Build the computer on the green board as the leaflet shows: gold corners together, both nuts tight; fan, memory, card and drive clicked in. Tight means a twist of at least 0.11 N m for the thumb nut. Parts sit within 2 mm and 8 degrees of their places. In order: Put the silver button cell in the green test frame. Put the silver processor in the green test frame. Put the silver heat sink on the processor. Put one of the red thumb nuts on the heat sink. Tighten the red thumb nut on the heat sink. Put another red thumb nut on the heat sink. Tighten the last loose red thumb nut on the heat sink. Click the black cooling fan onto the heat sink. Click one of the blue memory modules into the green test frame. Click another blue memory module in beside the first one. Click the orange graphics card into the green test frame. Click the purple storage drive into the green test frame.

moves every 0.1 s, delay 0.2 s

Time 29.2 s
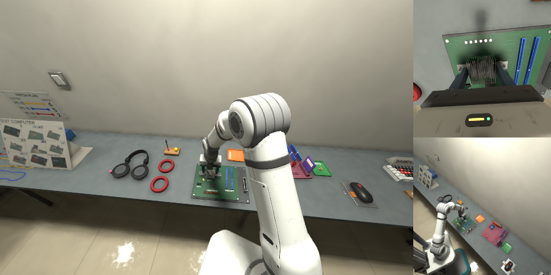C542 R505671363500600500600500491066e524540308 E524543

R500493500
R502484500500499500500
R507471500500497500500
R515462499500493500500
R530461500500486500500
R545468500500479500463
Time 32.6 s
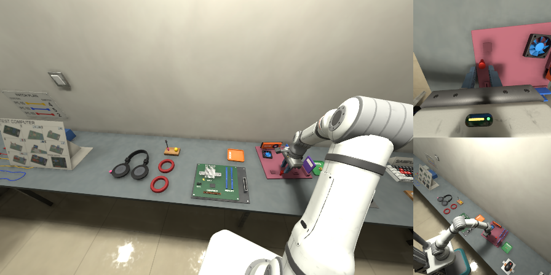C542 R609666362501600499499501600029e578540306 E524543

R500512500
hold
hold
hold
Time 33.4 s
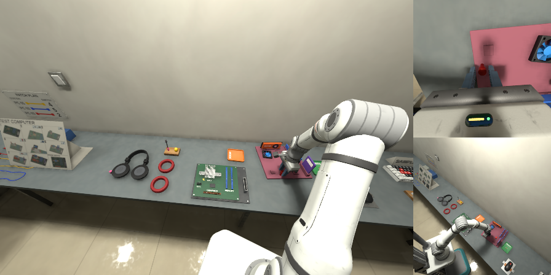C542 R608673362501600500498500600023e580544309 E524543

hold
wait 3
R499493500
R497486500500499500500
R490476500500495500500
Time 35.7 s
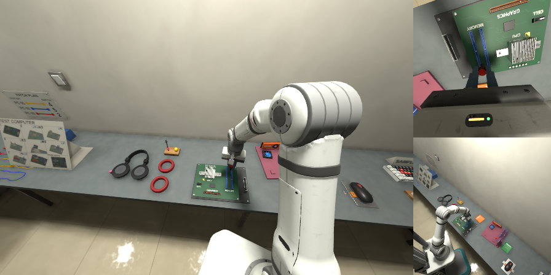C542 R530657361501600500402501520017e539530299 E524543

R489513500500494500500
R496508500
hold
hold
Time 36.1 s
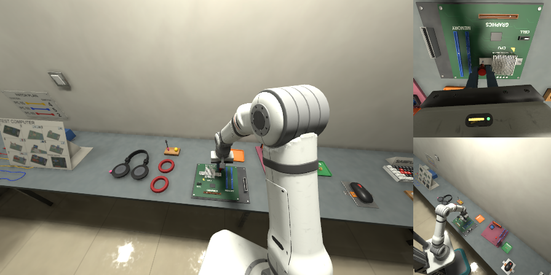C542 R519662361501600500400501500017e533533302 E524543

hold
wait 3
R501503499
R501506499499500501500
R501508499
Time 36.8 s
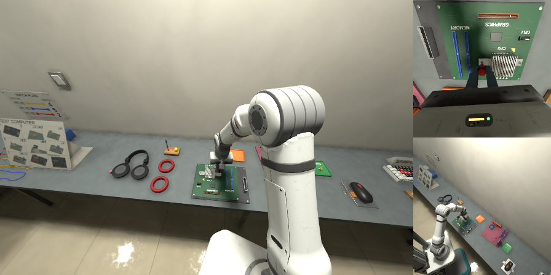C542 R518663361501600500400501500017e532533303 E524543

R500508500
R500508499
R500508500
hold
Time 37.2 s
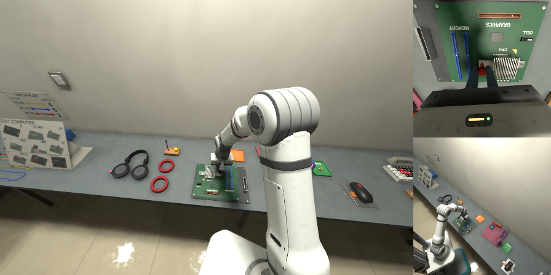C542 R518667361500600499400500500017e532535305 E524543

hold
R501501500
hold
hold
R501501500500523500500
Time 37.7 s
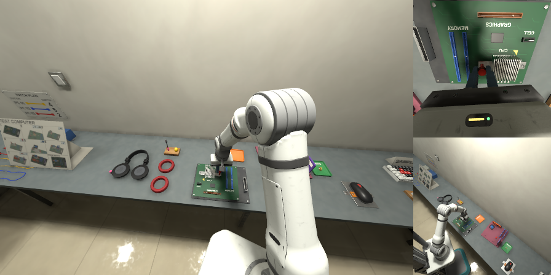C542 R518668361500600499400500500017e532536306 E524543

R501501500500547500500
R501501500499559500500
R501501500499560500500
R502501500499561500500
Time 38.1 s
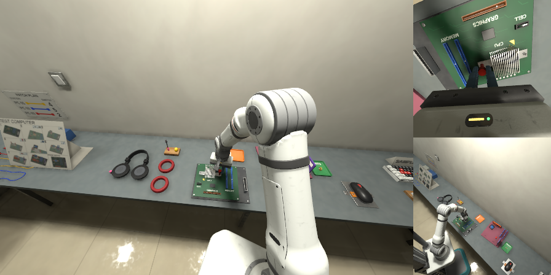C542 R518668361499600499408500539017e532536306 E524543

R502501500499561499500
R502501499499561499500
R502501499499560500500
R502501499499560500500
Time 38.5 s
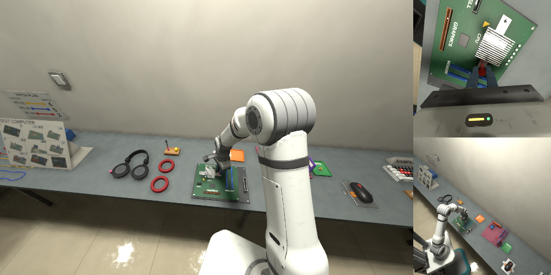C542 R518668361499600499467501594017e532536306 E524543

R502501499499561500500
R502501499499561500500
R502501498498560500500
R502501498498560500500
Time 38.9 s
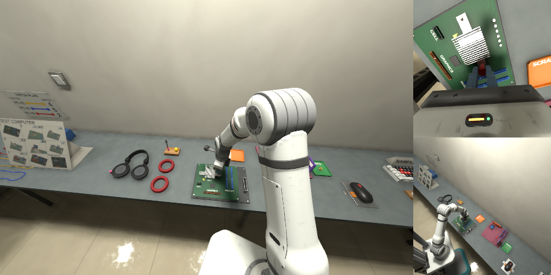C542 R518668361499600500548501588017e532536306 E524543

R502501498498561500500
R501500498498561500500
R501500498498561500500
R501500498499560500500
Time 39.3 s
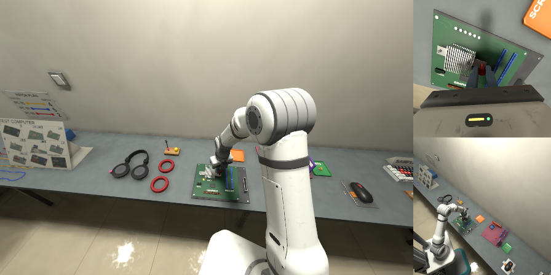C542 R518668361499600500597501524017e532536306 E524543

R501500498499560501500
R501500498499561501500
R500500498499561501500
R500500498499560501500
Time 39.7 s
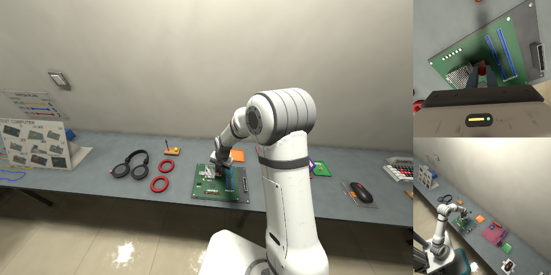C542 R518668361500600500577500436017e532536306 E524543

R500500498499560501500
R500500499499561501500
R500500499499561500500
R500500499499561500500
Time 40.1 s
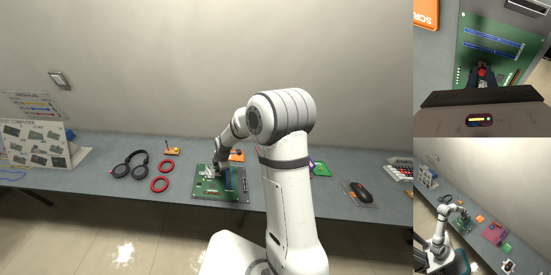C542 R518668361500600500515500401017e532536306 E524543

R500500499499560500500
R500500499499560500500
R500500499499556500500
R500500500499536500500
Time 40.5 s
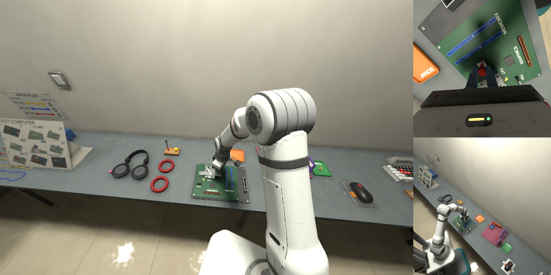C542 R518668361500600500436500423017e532536306 E524543

R501500500499515500500
hold
hold
R501500500500500500510
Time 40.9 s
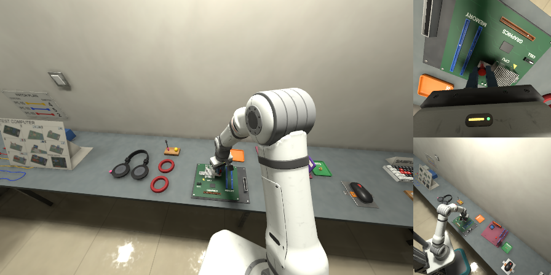C542 R518668361500600500410500457017e532536306 E524543

R501500500500500500507
hold
hold
R499500500500496500500
R499500500500475500500
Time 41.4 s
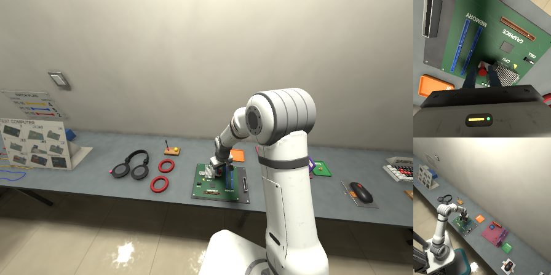C542 R519668361500600500409500458024e532536306 E524543

R500500500500452500500
R500500500500438500500
R500499500500436500500
R500499500500436500500
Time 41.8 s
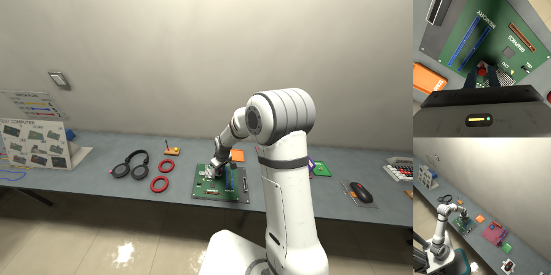C542 R519668361500600499436500423024e532536306 E524543

R500500499501436501500
R500500499501435501500
R500500500501435500500
R500499501500436500500
